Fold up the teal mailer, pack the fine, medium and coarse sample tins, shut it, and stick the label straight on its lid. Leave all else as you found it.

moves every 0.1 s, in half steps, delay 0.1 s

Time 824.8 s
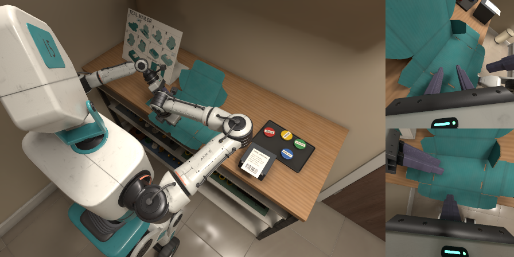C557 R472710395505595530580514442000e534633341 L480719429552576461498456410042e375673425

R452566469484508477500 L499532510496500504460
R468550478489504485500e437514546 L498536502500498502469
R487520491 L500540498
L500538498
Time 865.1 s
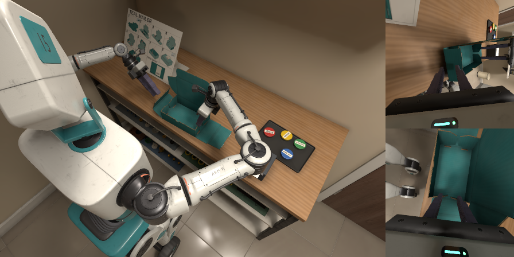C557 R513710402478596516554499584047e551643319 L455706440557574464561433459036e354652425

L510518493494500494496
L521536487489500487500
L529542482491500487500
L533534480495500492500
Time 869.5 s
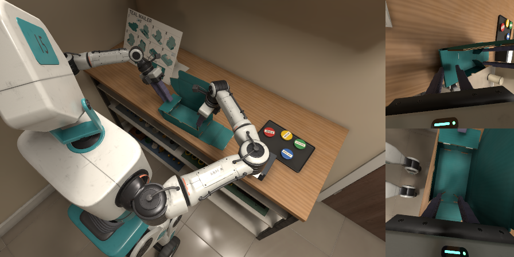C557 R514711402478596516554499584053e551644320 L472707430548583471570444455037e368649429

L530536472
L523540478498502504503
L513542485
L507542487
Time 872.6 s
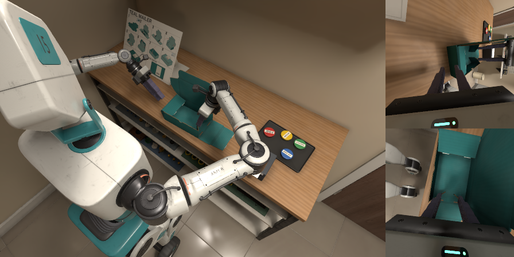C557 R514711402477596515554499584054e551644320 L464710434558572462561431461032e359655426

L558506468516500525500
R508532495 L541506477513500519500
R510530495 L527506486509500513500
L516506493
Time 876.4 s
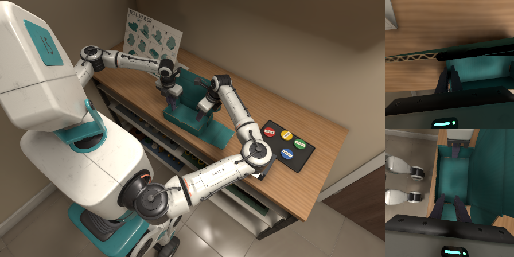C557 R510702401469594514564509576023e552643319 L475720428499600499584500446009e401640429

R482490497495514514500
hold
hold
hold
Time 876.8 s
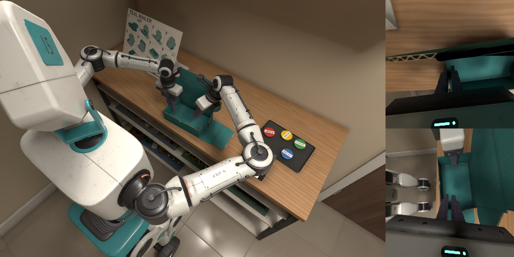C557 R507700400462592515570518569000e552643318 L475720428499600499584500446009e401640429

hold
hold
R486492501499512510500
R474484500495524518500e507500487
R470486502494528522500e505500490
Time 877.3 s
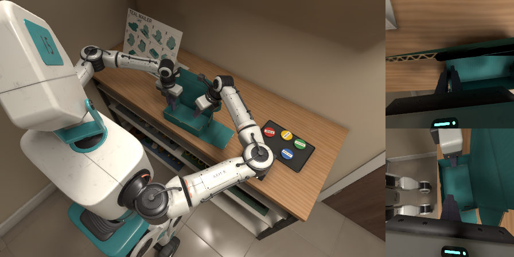C557 R504698400458589517574524562000e553644317 L475720428499600499584500446009e401640429

R466492508494528524500
R467498512494528524500
R469500514494526524500
R467502516494526524500
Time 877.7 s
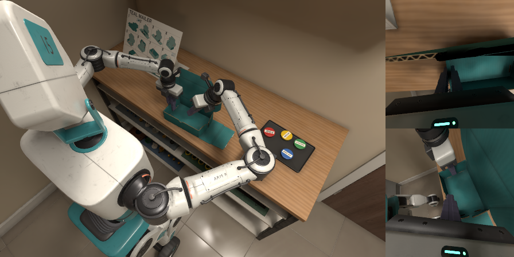C557 R497697403446581523580541544000e553647315 L475720428499600499584500446009e401640429

R467504520494526522500
R467504520494526522500
R467504518494526524500
R469504518494528524500
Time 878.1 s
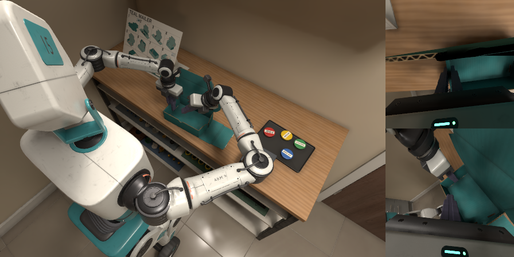C557 R489698407437572530578557525000e553652315 L475720428499600499584500446009e401640429

R469504518494528524500
R467502518494526524500
R467504518494526522500e500512496
R467504518494526522500e500510496
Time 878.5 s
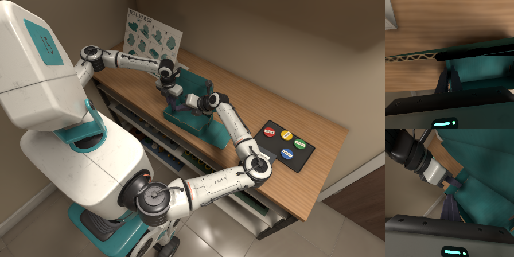C557 R482699411433562540569572506000e553656313 L475720428499600499584500446009e401640429

R469502520494528524500e500514494
R469504518494528524500
R467506520494526522500
R464518535495518516500
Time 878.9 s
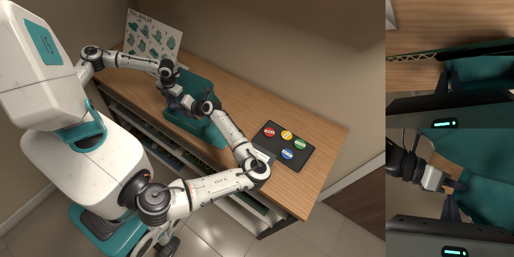C557 R475700416432552551555583489000e553659313 L475720428499600499584500446009e401640429

R461530545499512510500
R474538532 L500502500
R493536511 L500506500
R502530500500500500500 L500508500
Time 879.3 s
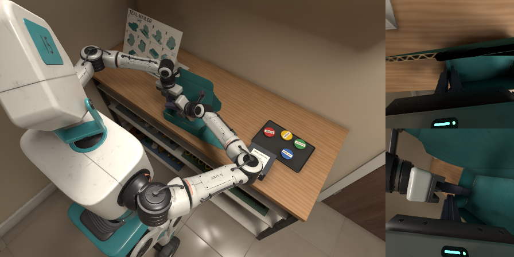C557 R469706422432549555550586486000e549664319 L475721428499600499584500446009e401641429

R504534496 L500512500
R504538496 L500516498
R504542496 L500518498
hold
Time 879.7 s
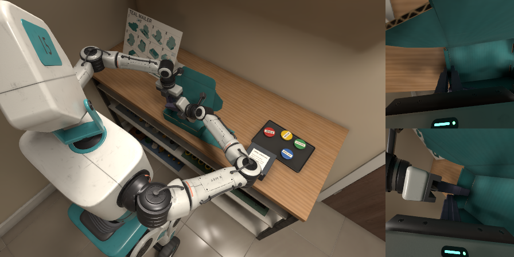C557 R470706422431546556548587487000e548666317 L475721428500600500584500446009e401641429

L500518498
hold
hold
R502544498 L500522498
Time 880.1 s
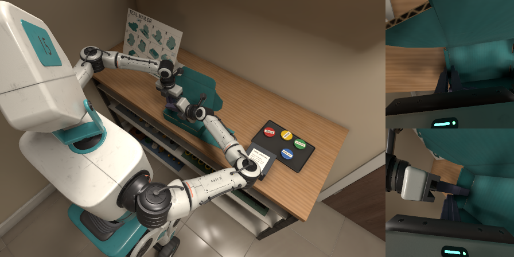C557 R470707422431546556548587487000e548667317 L475721428500600500584500446009e401641429

R502548498e498498506 L500526498
R502554498 L500528498
R504558496 L500530498
hold
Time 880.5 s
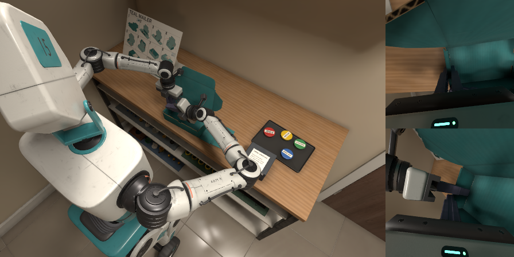C557 R471707421431545556547587488000e549667316 L475722428500600500584500446010e400642429

R496554500
hold
hold
hold
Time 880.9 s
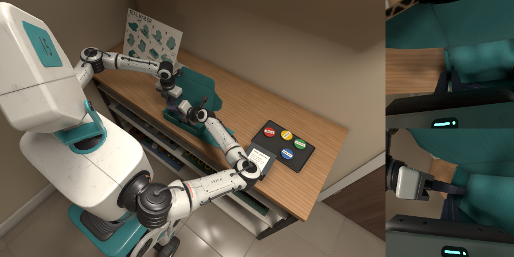C557 R471711421431547556548587487000e548668316 L474723428501600499584499446010e400642429

hold
R503490488
R520454473
R539434459
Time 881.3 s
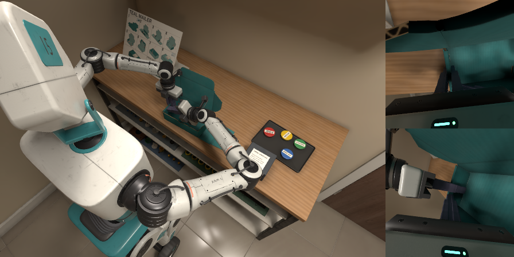C557 R473706418432549555549586485000e551664314 L474723428500600499584499445010e400642429

R558446446
R572468445e527480424
R583484448498498498500e519486429
R583492458491500491500e514476447
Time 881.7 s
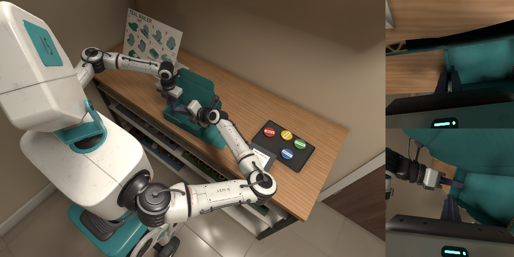C557 R488698406433550555551585485000e557659298 L474723428500600500584500446009e401642429

R578496469485502481500e512460469
R575498477482504475500
R575498481480506471500
R577498481478506471500
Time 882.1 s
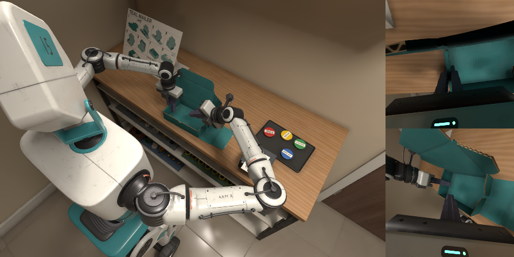C557 R505697400445567549564572473000e559650294 L475723428500600500584500446009e401642429

R575498485478504471500
R574500497478504471500
R571500511478506471500e493456541
R570502523480506471500
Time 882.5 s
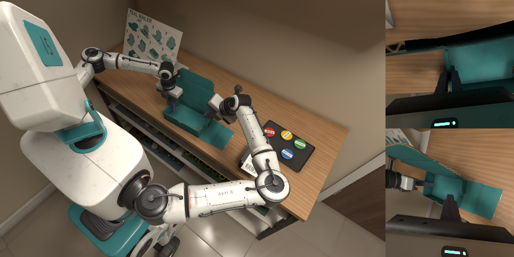C557 R522696399463585538576551460000e558641299 L475723428500600500584500446009e401642429

R566502534480506473500
R551506539487504483500
R535506540
R527506540
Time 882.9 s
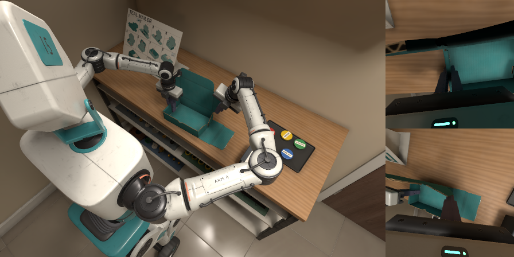C557 R533696407476592531581537454000e555637311 L475723428500600500584500446009e401642429

R522504535
R510504503
R496500468
R489498453
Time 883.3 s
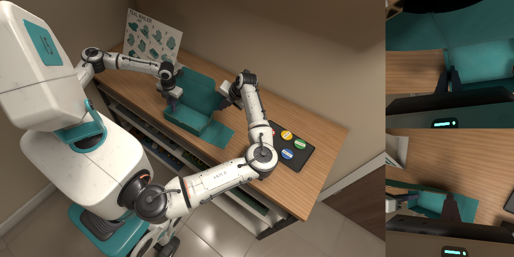C557 R535697407476592531581537454000e555638311 L475723428500600500584500446009e401642429

R490500449498500498500e515492451
R514518437487500491500e510488463
R541538423477502484500e506490472
R553550420473502480500
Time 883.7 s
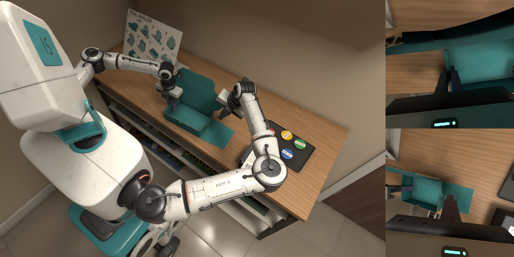C557 R538700393483596523582527450000e557636303 L475723428500600500584500446009e401642429

R553558426471502480500
R548574445471502480500
R542582463473502480500
R523556482483500487500
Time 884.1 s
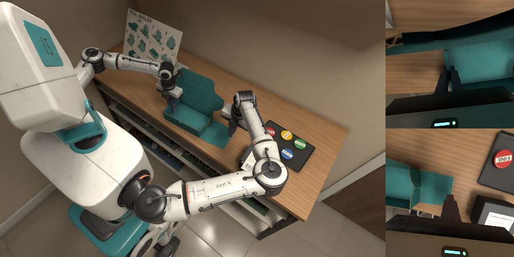C557 R549716380498600503584503446000e557639304 L475723428500600500584500446009e401642429

R508518495494500494500
hold
hold
hold
hold
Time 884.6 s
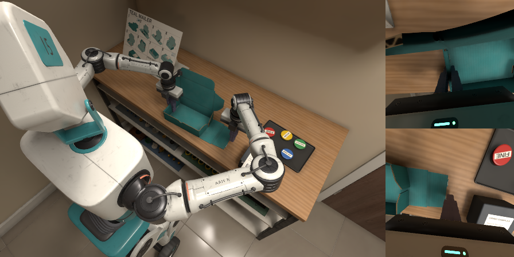C557 R550718379501600500584499446000e557639306 L475723428500600500584500446009e401642429

R500502502
R500504504
hold
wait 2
R506524506500498500500e498504506
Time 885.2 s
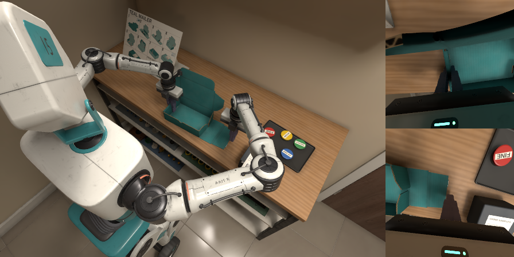C557 R550718380501600500584499446000e556639306 L475723428500600500584500446009e401642429

R511546509500496500500e497514514
R505540510
R498522506
R491508509
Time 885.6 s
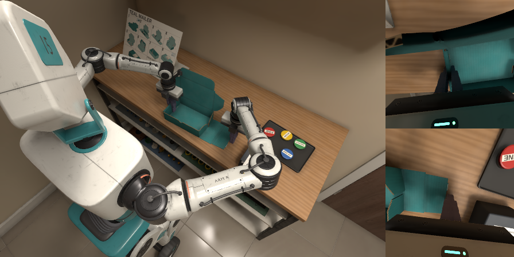C557 R550725381501600500585499447000e556642308 L475723428500600500584500446009e401642429

R485504511
R485498509
R487490509
R487478511 L500514498
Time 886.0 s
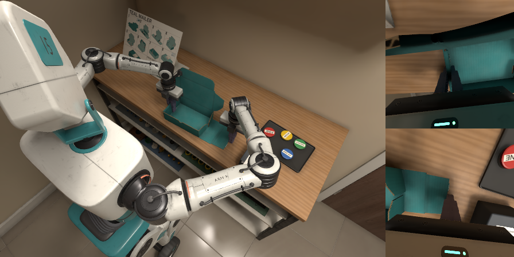C557 R550725382502600499585498447000e556642309 L475724428500600500584500446010e401642429

R487472511 L500514498
R485470511
R483472513
R477474516
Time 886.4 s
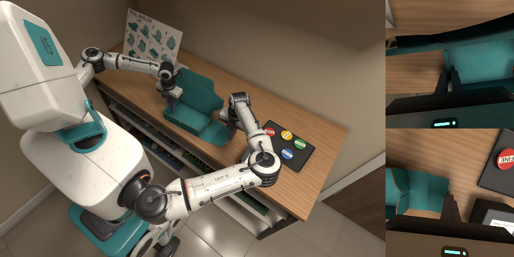C557 R548719383502600499585498447000e555639310 L474724428499600500584500446009e401642429

R473476518
R463480523505498508500
R458490527507498512500e497496508
R460516525513498521500e504514494 L504512496
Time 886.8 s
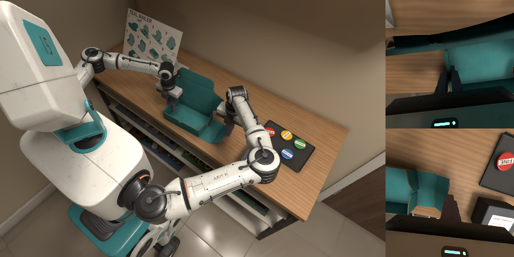C557 R543713386499600501585502447000e555637312 L474724429499600500584501446009e401642429

R469540518518500531500e512536471
R483544511520500533500
R485538511520500531500
R483510511514500523500
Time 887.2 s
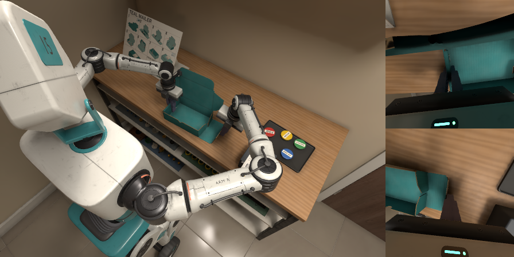C557 R538721389477596515582528449000e557645305 L474724428499600500584500446009e401642429

R483478513507500512500
R473460518
R465454522500500500500
R469470520
